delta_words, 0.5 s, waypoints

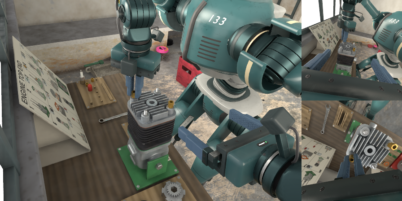R -20 367 485, -2 100 2, 91 2 -41, 12. L 131 293 299, -44 26 86, 89 0 46, 110. Base. Camera 1366, 4 63 78, 100 -6 0

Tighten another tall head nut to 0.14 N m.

R left 1 near 1 tipnear 1 cw 61 tipleft 1 close 4 L down 1 B500500500
